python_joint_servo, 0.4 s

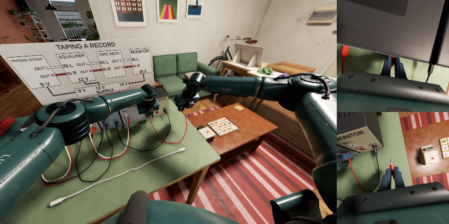R joints 96 43 -102 91 -102 62 -138, 591 -200 106, 42 9 -90, 20 -98 -1, 11. L joints 87 -7 -105 41 -102 67 -115, 650 -13 47, 39 8 -92, 19 -98 0, 11. Torso joints 337. Base. Camera 112 -19 478, 77 -17 -62, -22 -98 0
right.servo_j([1.675, 0.747, -1.778, 1.590, -1.778, 1.080, -2.417])
right.gripper.move(0.011)
left.servo_j([1.526, -0.117, -1.830, 0.719, -1.783, 1.175, -2.008])
left.gripper.move(0.011)
torso.move(0.337)
base.move(0.000, 0.000, 0.000)

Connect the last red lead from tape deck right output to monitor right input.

right.servo_j([1.672, 0.743, -1.778, 1.581, -1.776, 1.077, -2.423])
right.gripper.move(0.000)
left.servo_j([1.509, -0.156, -1.823, 0.609, -1.774, 1.162, -2.079])
left.gripper.move(0.000)
